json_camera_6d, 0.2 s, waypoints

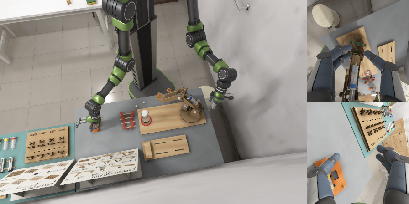R -483 178 1232, -71 52 47, -70 -44 -56, 88, tips 0 -53 145, 12 52 147, -12 52 147. L 367 11 1100, -2 42 91, -29 86 -41, 30, tips 0 24 145, 12 -23 146, -12 -23 146. Base. Camera 2096, -1 -37 -93
{"right": {"position": [-0.483, 0.178, 1.232], "rotation": [0.089, 0.731, -0.677, -0.701, -0.436, -0.564], "gripper": 0.088, "thumb": [0.000, -0.053, 0.145], "index": [0.012, 0.052, 0.147], "middle": [-0.012, 0.052, 0.147]}, "left": {"position": [0.367, 0.011, 1.100], "rotation": [0.956, 0.273, -0.109, -0.293, 0.864, -0.409], "gripper": 0.030, "thumb": [0.000, 0.024, 0.145], "index": [0.012, -0.023, 0.146], "middle": [-0.012, -0.023, 0.146]}, "base": [0.000, 0.000, 0.000]}

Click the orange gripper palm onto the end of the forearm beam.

{"right": {"position": [-0.479, 0.171, 1.239], "rotation": [-0.211, 0.653, -0.728, -0.709, -0.614, -0.346], "gripper": 0.088, "thumb": [0.000, -0.053, 0.145], "index": [0.012, 0.052, 0.146], "middle": [-0.012, 0.052, 0.146]}, "left": {"position": [0.368, 0.010, 1.100], "rotation": [0.959, 0.265, -0.096, -0.281, 0.866, -0.414], "gripper": 0.030, "thumb": [0.000, 0.024, 0.146], "index": [0.012, -0.023, 0.146], "middle": [-0.012, -0.023, 0.146]}, "base": [0.000, 0.000, 0.001]}
